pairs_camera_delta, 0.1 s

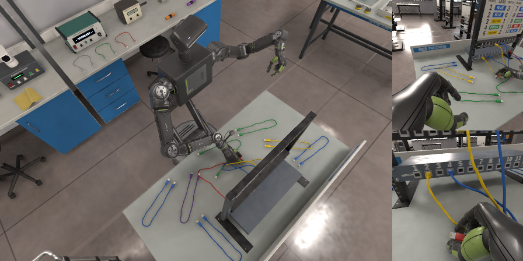R 284 174 1391, 68 28 68, 23 80 -56, 9, tips 18 30 124, 15 65 125, 6 44 74, -10 40 66, -21 39 59. L 466 -361 1367, -49 71 51, -56 -70 44, 14, tips 15 -27 124, 15 -67 126, 6 -43 74, -10 -41 66, -22 -40 59. Base. Camera 1322, -6 -49 -87

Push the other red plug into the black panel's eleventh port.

R: position x=-3 y=+3 z=+0 rotation rx=+0.0 ry=-0.3 rz=+0.3 grip=+5 thumb thumb_x=-8 thumb_y=-6 thumb_z=+1 index index_x=+0 index_y=+1 index_z=+0 middle middle_x=+0 middle_y=+0 middle_z=+0 ring ring_x=+0 ring_y=+0 ring_z=+0 little little_x=+0 little_y=+0 little_z=+0 | L: position x=+1 y=+1 z=+0 grip=+1 thumb thumb_x=+0 thumb_y=+0 thumb_z=+0 index index_x=+0 index_y=+0 index_z=+0 middle middle_x=+0 middle_y=+0 middle_z=+0 ring ring_x=+0 ring_y=+0 ring_z=+0 little little_x=+0 little_y=+0 little_z=+0 | base forward=+0 left=+0 turn_left=+0.0
